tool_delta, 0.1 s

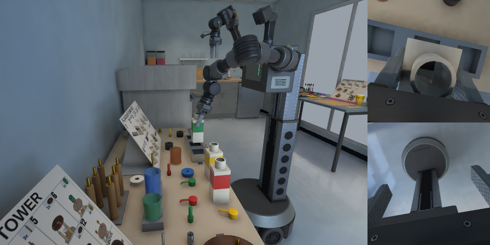R 212 -39 1441, 0 100 0, -14 0 99, 110. L 69 321 1049, -37 93 -4, -12 0 99, 58. Base. Camera 486, 0 29 96, 100 1 0

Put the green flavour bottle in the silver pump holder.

R501500500 L501500501500500500491 B500500500
